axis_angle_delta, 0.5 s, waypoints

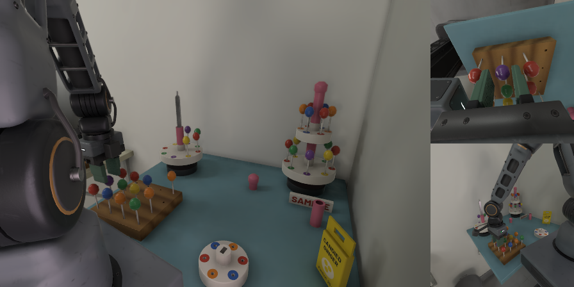R 288 251 108, 0 0 -100, 99 17 0, 31. Base. Camera 20 -264 385, 78 52 -36, 55 -84 -1

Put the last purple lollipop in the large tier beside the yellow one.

position: 0.0 0.1 -1.8; rotation: -0.03 -0.98 0.20 0.1; gripper: 1.6
base: 0.0 0.0 0.0
